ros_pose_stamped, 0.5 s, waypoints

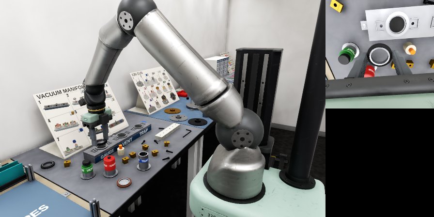R 41 -525 102, 0 1 -100, -100 -1 0, 50. Base. Camera 582 109 494, -81 -50 -31, -53 85 -1
pose: {position: {x: 0.0408, y: -0.5254, z: 0.1020}, orientation: {x: -0.712, y: 0.702, z: 0.004, w: 0.002}}
gripper: {position: 0.0504}
base: {forward: 0.0000, left: 0.0000, turn_left: 0.000}

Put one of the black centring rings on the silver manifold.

pose: {position: {x: -0.0033, y: -0.5742, z: 0.0643}, orientation: {x: -0.692, y: 0.722, z: 0.002, w: 0.000}}
gripper: {position: 0.0404}
base: {forward: -0.0006, left: 0.0000, turn_left: 0.000}
